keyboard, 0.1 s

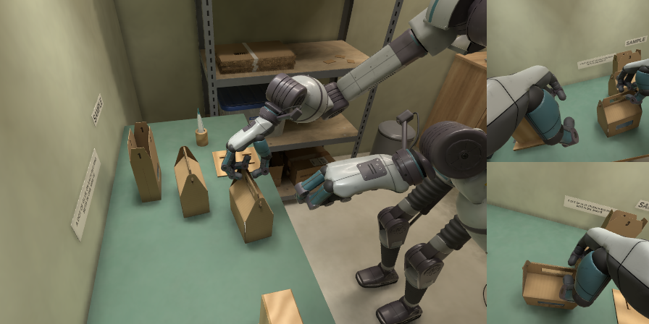R 11 543 610, 5 94 -33, -99 0 -12, 12, tips 24 35 133, 26 81 135, 8 54 91. L 154 443 429, -34 90 27, 91 25 33, 27, tips 24 -26 134, 25 -91 135, 9 -55 93. Base. Camera 697, 0 62 78, 100 0 0

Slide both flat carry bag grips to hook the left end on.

R> x1
